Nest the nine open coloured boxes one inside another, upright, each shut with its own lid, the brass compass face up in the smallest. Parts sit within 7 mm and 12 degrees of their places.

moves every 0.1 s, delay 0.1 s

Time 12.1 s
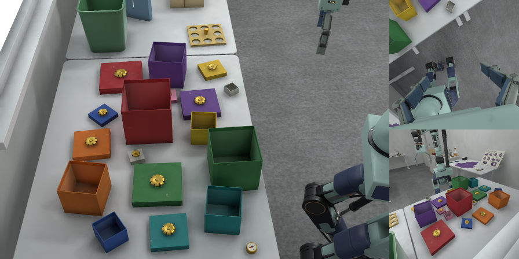C545 R595687535500600500522500598138e651601469

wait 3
Re505501504
R500500500500500500460
R497501497500500500460
R492503492500499500460
R484506484500498500460
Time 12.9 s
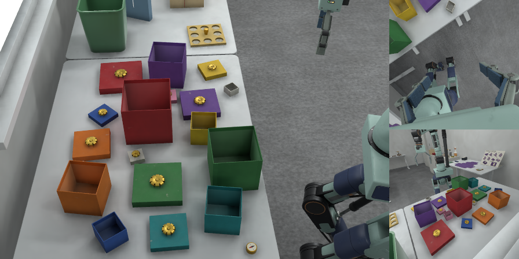C545 R594687535500600500522500598129e653601470

R477509477500498500460
R470512470500497500500
R465514464500496500500
R463514463500495500500
R462514462499495500500
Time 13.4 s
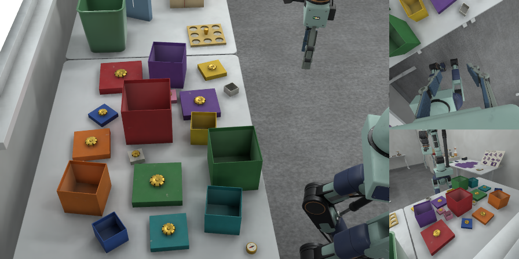C545 R581692521500600501517499599076e650601471

R464514463499495501500
R463514463500494501500
R464514463500494501500
R463514463499495501500
R463514462499495501500
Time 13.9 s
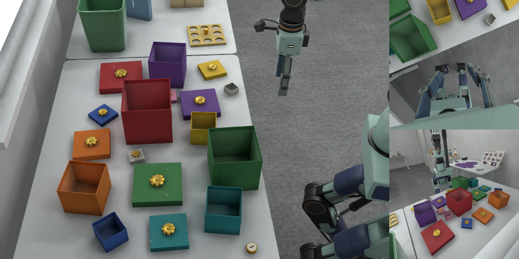C545 R561700500501600501507499600076e638601471

R463514463499495501500
R463514464500495501500
R463514463500495501500
R467513466499496500500
R470512469499496501500
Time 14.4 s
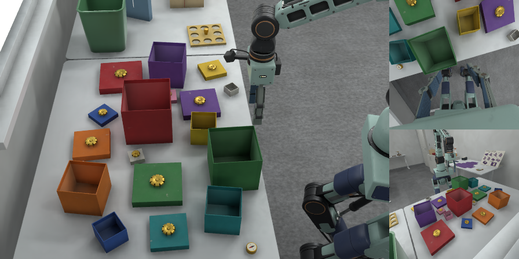C545 R541708479501600501497499600076e620603468

R474510475500497501500
R481507481500498501500
R488504489
R493502493
R496501496
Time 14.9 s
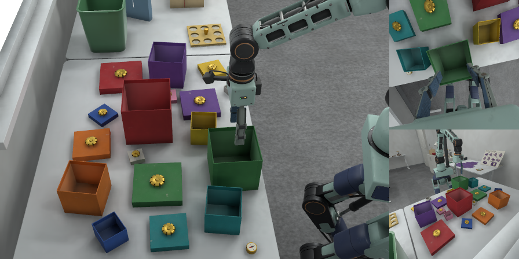C545 R529713467501600500493500600076e608607465

hold
hold
hold
hold
R501506500
R501512501500499500500
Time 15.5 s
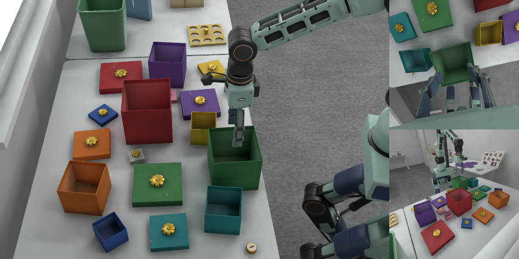C545 R528713466500600500493500600076e608608464

R502520502
R502527502
R502536501
R500541500
R500540500
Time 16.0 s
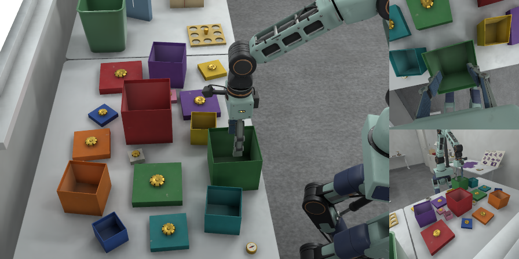C545 R529726466500600500492500600076e603610464

R500535500
R500528500e485509495
R500521500
R500514500
R500509501
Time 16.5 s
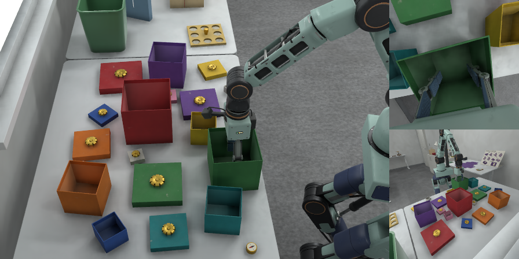C545 R529744466500600500492500600076e594615462

R500504500
hold
hold
hold
R500500500500500500518
hold
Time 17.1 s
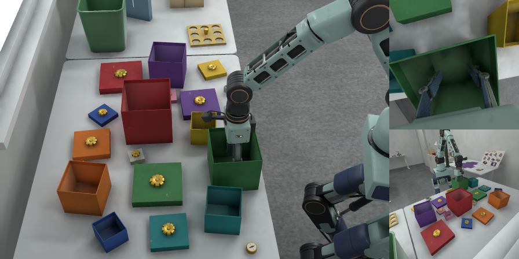C545 R529746466500600500492500600076e592616462

hold
hold
hold
hold
R500497500
R500491500
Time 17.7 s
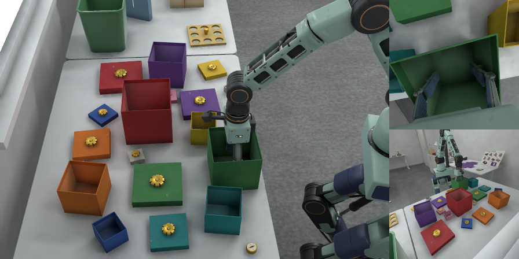C545 R529746466500600500492500600093e592616462

R500482500
R500472500
R500466500
R500462500
R500463500
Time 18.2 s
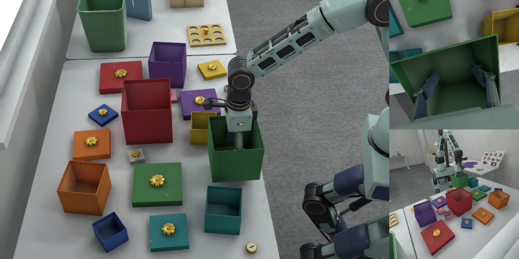C545 R529732466500600500492500600093e599612463

R500469500
R501478500
R500485500
R500492500
hold
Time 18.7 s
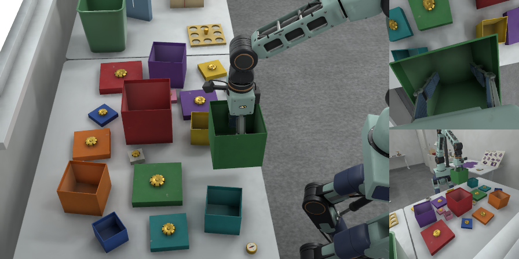C545 R529719466500600500492500600093e606608464

hold
R500500500
hold
B501500501
B503500502
B504499502
B505499502
B505499503
